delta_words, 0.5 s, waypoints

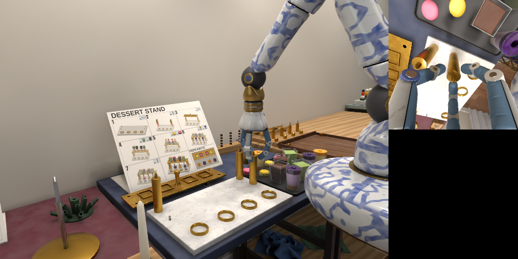R 181 280 824, 0 100 1, 51 1 -86, 32, tips 0 -24 146, 21 12 146, -21 12 146. Base. Camera 399, -1 22 98, 100 4 0

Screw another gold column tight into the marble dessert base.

R right 0 ccw 7 close 7t500504500i496498500m504498500 B500500500
